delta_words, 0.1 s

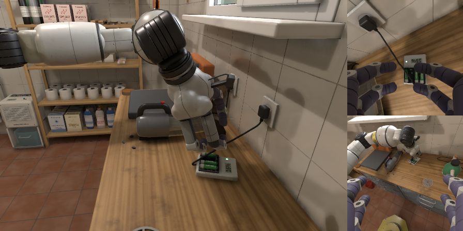R -348 6 282, 57 63 53, 56 18 -81, 202, tips 29 -117 235, 29 116 235, -29 116 235, -29 -116 235. L 130 336 577, 47 85 26, -17 38 -91, 41, tips 30 33 213, 29 -34 216, -29 -34 216, -29 34 216. Camera 476, 1 43 90, 100 -1 0

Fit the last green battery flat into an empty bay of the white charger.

R right 0 tipaway 0t500500500r500500500 L left 38 up 29 away 13 tipnear 6 cw 1 tipleft 2 open 43t500524521i500480516m500480516r500520516
